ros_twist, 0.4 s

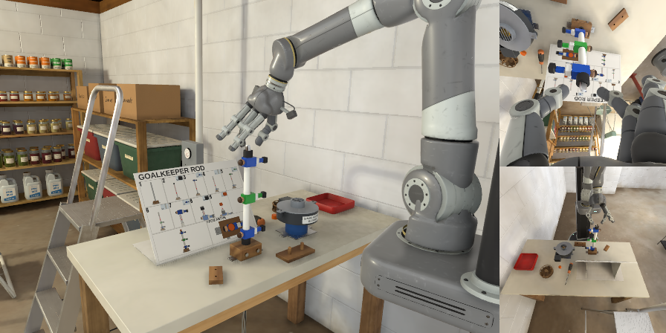R 598 -41 388, 43 1 -90, 7 100 5, 51, tips 0 -37 176, 30 109 169, 0 37 178, -30 107 171. Base. Camera -67 818 546, 60 -77 -22, -78 -62 2

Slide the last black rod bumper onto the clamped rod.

twist: {linear: {x: -0.003, y: 0.000, z: 0.004}, angular: {x: 0.00, y: 0.00, z: 0.00}}
gripper: {position: 0.060}
thumb: {thumb_x: 0.000, thumb_y: 0.000, thumb_z: 0.000}
index: {index_x: 0.000, index_y: 0.028, index_z: -0.021}
middle: {middle_x: 0.000, middle_y: 0.000, middle_z: 0.000}
ring: {ring_x: 0.000, ring_y: 0.012, ring_z: -0.009}
cmd_vel: {linear: {x: 0.000, y: 0.000}, angular: {z: 0.000}}
